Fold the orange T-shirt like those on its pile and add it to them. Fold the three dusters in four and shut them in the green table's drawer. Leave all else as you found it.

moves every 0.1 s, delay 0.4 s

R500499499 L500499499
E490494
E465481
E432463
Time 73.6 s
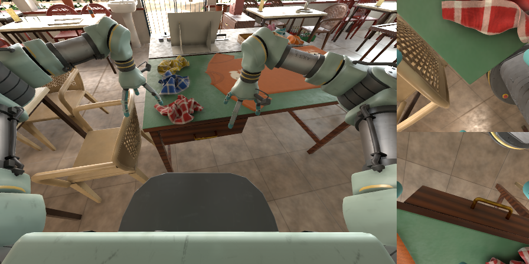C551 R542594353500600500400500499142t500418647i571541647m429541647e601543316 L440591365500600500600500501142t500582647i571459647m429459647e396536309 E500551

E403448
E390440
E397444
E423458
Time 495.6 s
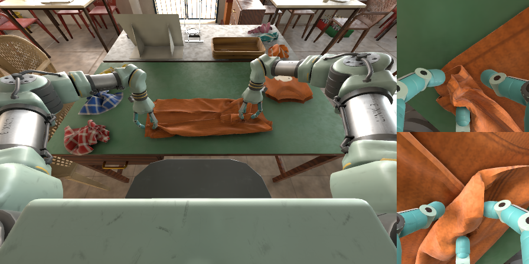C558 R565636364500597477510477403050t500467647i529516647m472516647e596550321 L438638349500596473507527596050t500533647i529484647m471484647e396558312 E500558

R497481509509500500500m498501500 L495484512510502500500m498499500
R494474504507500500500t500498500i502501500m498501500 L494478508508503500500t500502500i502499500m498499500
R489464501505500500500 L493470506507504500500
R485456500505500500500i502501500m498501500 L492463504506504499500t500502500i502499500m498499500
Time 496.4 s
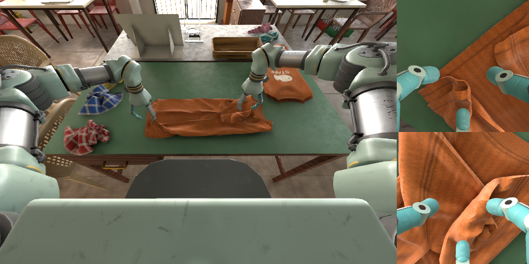C558 R562626374500600494510494401063t500460647i534520647m466520647e597544320 L435630358500600492511508599063t500540647i534481647m466480647e393554310 E500558

R490471498 L496474499
R495485499 L499487499501501500500
L500495499
hold
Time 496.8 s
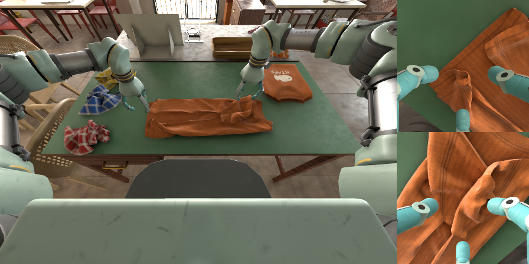C558 R556609374500600499510499400065t500460647i535520647m465520647e597534319 L432615360500600499515501599065t500541647i535480647m465480647e389546306 E500558

R500498499
hold
hold
hold
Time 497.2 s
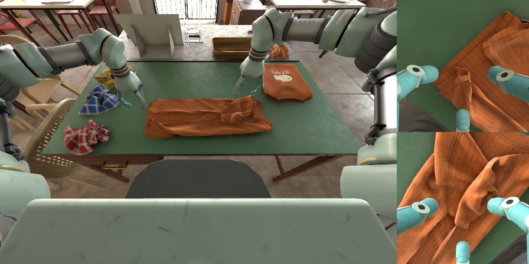C558 R554604374500600500510500400065t500460647i535520647m465520647e596530318 L432611360500600500516500599065t500541647i535480647m465480647e387542305 E500558

R500498498
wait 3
R500505492501500500500t500501500i499500500m501499500
R500512486502500500500t500503500i497498500m503498500
R501521477504500500500t500507498i491495497m509495498
R501528472505500500500t500504500i497498500m503499500
R501531469506500501500t500506499i493496498m506496499e520513491
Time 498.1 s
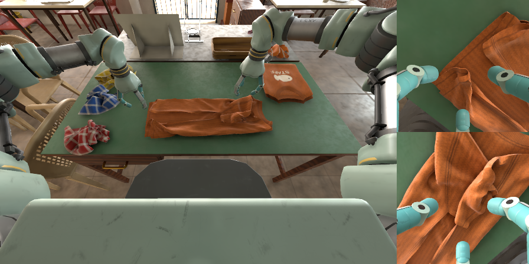C558 R554603374500600500510500400065t500460647i535520647m465520647e596529318 L431611360500600500516500599065t500541647i535480647m465480647e387542305 E500558

R501532469506500501500t500513497i484491495m515491495e518516492
R501530472506500500500t500501500i498499500m501499500e515515493
R501530476506500500500t500509498i490494497m511494497e513517494
R500528482506500500500t500497502i505503503m495503503
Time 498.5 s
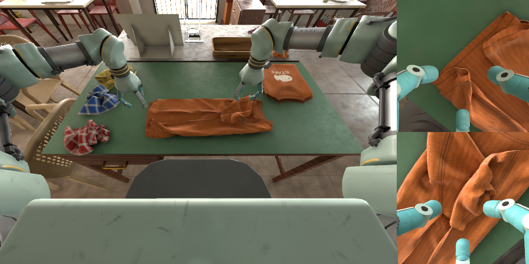C558 R554609368501600504510504401053t500465646i530517646m470517646e601532316 L432611360500600500516500599065t500541647i535480647m465480647e387542305 E500558

R500525487506500501500t500504499i495497499m505497499
R500524490t500496502i506503503m495503503
R501522493
R501521495
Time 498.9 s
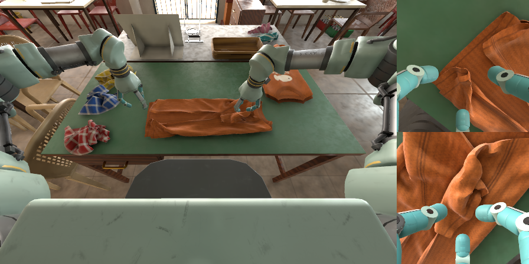C558 R554620360500599511510511401038t500471645i522513644m477513644e607536314 L431611360500600500516500599065t500541647i535480647m465480647e387542305 E500558

R501519497
R500518497m499501500
R500516498
R500513498
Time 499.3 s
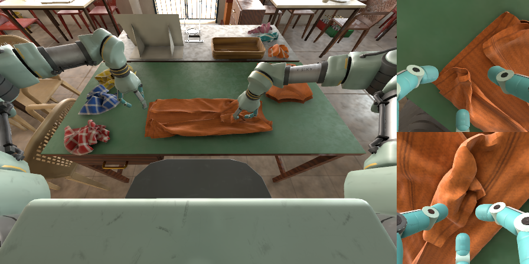C558 R554628357499599516510516402039t500471646i524513646m476514646e609541313 L431611360500600500516500599065t500541647i535480647m465480647e387542305 E500558

R501509499
R501505499
hold
hold
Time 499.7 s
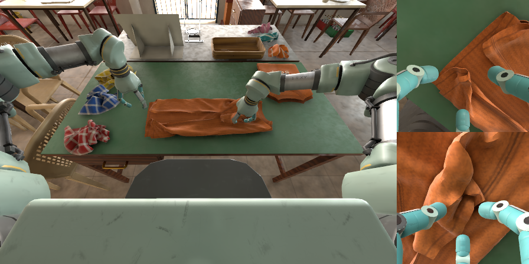C558 R554635356499599516510516402043t500470647i526515647m474515647e609546313 L431611360500600500516500599065t500541647i535480647m465480647e387542305 E500558

hold
hold
hold
R500499499t500501500i499500500m501499500
